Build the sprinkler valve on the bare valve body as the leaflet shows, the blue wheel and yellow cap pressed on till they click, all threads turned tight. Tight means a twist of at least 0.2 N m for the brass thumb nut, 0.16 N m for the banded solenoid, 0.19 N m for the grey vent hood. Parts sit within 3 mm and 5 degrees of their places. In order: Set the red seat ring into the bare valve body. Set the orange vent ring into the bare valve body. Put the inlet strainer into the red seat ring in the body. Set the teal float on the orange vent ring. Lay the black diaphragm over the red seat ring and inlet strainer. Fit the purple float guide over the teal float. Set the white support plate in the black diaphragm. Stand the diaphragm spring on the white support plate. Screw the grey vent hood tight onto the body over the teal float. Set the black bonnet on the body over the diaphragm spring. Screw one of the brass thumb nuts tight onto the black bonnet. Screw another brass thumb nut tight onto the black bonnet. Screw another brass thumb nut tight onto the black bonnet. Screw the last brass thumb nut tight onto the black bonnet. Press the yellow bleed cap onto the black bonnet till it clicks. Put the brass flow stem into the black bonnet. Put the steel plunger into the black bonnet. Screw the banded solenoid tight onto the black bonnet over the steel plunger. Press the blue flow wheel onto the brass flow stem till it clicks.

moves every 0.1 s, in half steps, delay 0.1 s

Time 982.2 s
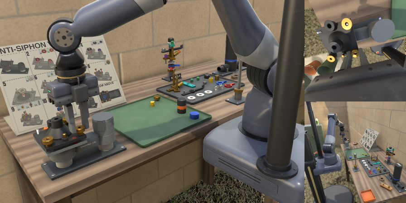C522 R451585414500600500583499556024e525487429

R505500498499610502500
R505500498497610501500
R503500497497610501500
R503500499499610502500
R503500499499610502500
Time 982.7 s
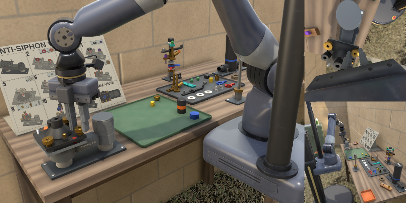C522 R451585414501600500590499456024e525487429

R503500499499608502500
R503500499499586502500
R503500499499542502500
hold
hold
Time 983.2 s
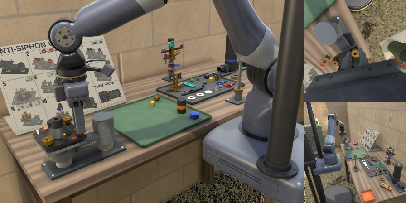C522 R451585414500600500540500408024e525487429

R503500499500498500510
R503500499500498500507
hold
hold
R502498501500492500500
